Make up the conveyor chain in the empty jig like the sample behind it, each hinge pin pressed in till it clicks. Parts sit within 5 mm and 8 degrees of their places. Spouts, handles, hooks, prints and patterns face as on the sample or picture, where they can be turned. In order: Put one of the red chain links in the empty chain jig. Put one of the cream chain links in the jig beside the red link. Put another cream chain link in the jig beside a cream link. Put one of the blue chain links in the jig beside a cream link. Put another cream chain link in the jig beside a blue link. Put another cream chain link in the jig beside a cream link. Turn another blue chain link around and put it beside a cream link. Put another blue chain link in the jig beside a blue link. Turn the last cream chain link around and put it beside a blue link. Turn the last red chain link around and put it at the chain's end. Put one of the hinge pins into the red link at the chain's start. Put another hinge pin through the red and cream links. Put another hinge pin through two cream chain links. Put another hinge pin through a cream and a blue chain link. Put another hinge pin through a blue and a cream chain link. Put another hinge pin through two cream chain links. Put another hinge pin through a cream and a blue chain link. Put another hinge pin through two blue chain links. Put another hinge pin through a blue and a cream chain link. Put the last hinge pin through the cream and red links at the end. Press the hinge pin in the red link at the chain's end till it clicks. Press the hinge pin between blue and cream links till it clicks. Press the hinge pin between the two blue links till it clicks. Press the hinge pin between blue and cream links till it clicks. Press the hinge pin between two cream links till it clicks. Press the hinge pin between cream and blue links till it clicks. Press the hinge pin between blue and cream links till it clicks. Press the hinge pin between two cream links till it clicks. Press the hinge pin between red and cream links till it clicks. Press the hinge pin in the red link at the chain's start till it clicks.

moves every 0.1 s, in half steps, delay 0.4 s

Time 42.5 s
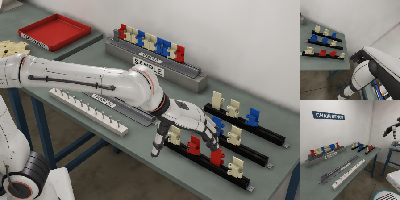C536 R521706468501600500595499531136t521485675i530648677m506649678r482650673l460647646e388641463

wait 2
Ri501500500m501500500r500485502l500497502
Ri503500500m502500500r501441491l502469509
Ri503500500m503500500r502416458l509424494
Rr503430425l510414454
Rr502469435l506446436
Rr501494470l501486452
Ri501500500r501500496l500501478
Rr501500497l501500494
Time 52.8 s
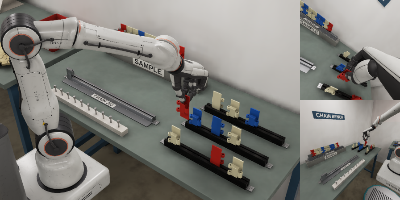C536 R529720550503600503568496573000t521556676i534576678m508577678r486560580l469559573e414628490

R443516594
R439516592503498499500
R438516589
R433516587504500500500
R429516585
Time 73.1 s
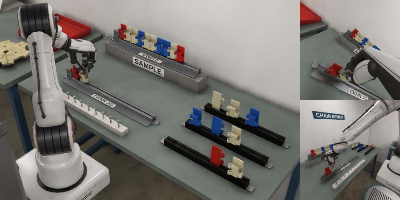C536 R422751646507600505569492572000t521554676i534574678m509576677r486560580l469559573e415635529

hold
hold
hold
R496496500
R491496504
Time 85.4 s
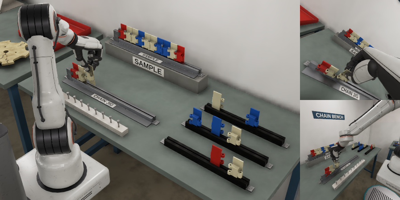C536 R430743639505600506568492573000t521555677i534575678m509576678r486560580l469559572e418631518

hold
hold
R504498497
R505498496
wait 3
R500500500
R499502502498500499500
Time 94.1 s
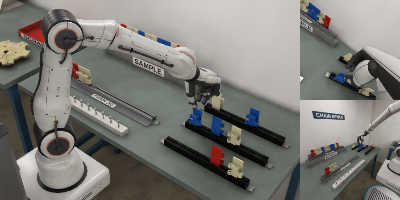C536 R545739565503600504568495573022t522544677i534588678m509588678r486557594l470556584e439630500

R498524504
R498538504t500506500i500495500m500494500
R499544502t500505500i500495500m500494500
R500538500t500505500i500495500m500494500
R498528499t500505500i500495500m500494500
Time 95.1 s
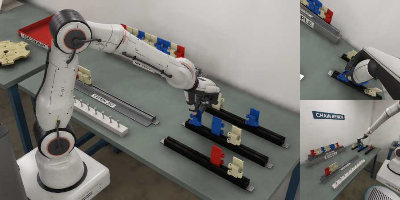C536 R544750566503600504568495573002t522554677i534578678m510577679r486557594l470556584e444631502

R498498499r500500496
Ri499496499r500500496l501501496
Rt501513496r500500496
R498496499r500501496l501501497
R498490499r500501496l500501497
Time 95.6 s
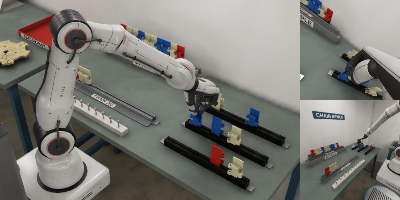C536 R544751566503600504568495573000t521556676i533576677m509576678r486557590l470556581e444631502

R498482499
R498470499r499501496l500501497
R497462501
R488456509r499501497l500501497
R474460522
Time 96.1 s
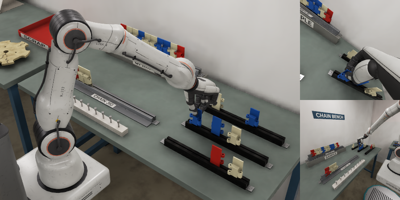C536 R544749566503600503568495573000t522556676i533576678m510576678r486558585l470558576e444631502

R454470539r500502498l500501499
R438484553
R424494566
R418498572
R414500572
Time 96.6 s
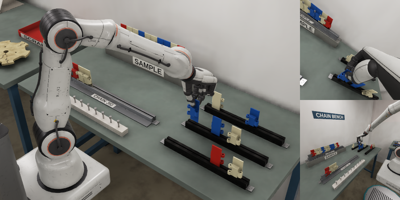C536 R541740569503600504568495573000t522556676i533576678m510576678r486559580l469559573e438629500

R412500571503500499500
R409502567
R409500567
R408500566
R405500562
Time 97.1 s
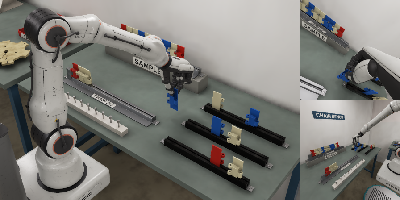C536 R519739588504600503568495573000t522556676i533576678m510576678r486560580l469559572e429628499

R402502559
R402502556502500501500
R401502553
R400502551504498502500
R399502548
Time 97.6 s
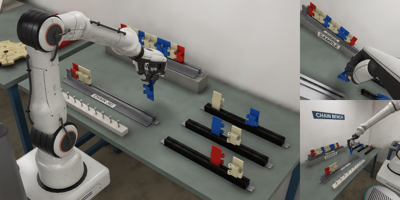C536 R494739605504600504568494573000t522556676i533576678m510576678r486560580l469559572e425628498

R398502545502500501500
R398502545
R398502543
R405504537
R416504534
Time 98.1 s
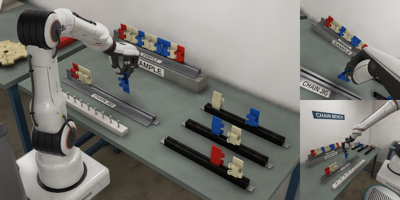C536 R467740620505600505568493573000t522556676i533576678m510576678r486560580l469559572e424628501

R437506525
R458506514
R479506505
R493504501
hold
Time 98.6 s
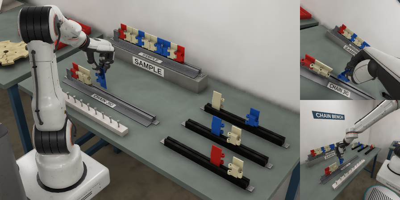C536 R442741631505600505568492573000t522556676i533576678m510576678r486560580l469559572e421629509

R502500496502500501500
hold
R501498498
hold
hold
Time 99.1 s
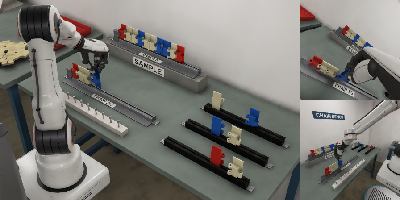C536 R437743632505600505568493573000t522556676i533576678m510576678r486560580l469559572e420630512

R504498497
hold
hold
hold
R501500498500498500500t500512496r500501499
R500502500500494500500
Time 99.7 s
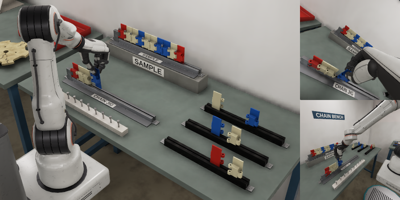C536 R438743632505600506568493573000t522556676i533576678m510576678r486560580l469559572e420630512

R500506500502492501500
R499506502502492501500
R500508500
R501510498
R499510497
R499508497
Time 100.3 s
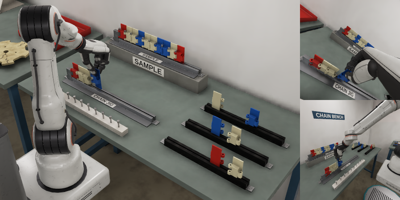C536 R438744633504600506565493576000t522556676i533576678m510576678r486561579l469559572e421630512

R501508498
R502508496
R502508496
R501508498
R501508498
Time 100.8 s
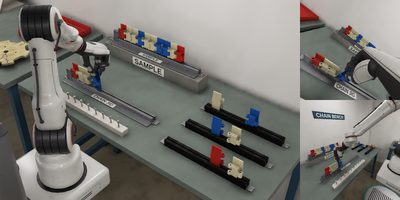C536 R437747633504600506564493576000t522556676i533576678m510576678r486561579l469559572e421630513

R501508498
R501506498
R499504497
R499502497
R501504498
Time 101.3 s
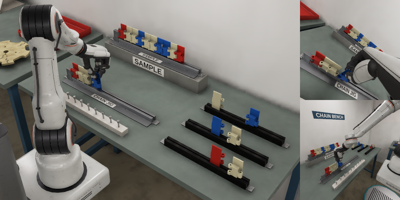C536 R438750633504600506564492576000t522556676i533576678m510576678r486561579l469559572e421630514

R501506498
R501498498
hold
hold
hold
